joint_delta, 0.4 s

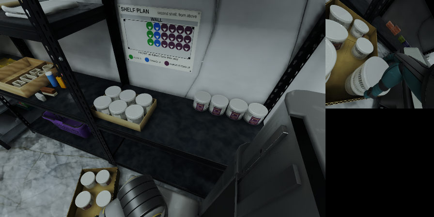R joints -52 107 -23 59 8 47 145, 358 101 158, 0 0 -100, -17 -98 0, 81, tips 13 -10 102, 18 92 102, 3 89 105. Torso joints 207. Base. Head -69 45. Camera -32 83 1181, 25 -66 -71, -94 -35 0

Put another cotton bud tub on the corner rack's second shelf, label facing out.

R479404501627500471479492t500513503i500494502m500492501 E500500
